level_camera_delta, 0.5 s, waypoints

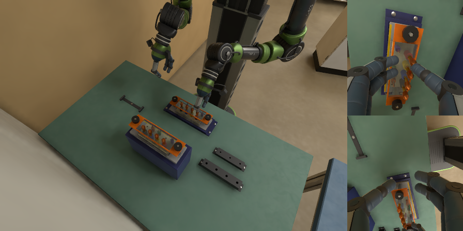R -59 591 604, 0 100 0, 67 0 74, 30, tips 0 -24 146, 12 23 146, -12 23 147. L 104 653 453, -11 98 -18, -50 -21 -84, 21, tips 0 19 146, 12 -18 146, -12 -18 147. Base. Camera 763, -1 85 53, 100 2 0

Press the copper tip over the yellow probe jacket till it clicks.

R500500500500500500501t500500500i500500500m500501500 L477501515501500499501t500500500i500500500m500500500 B500500500
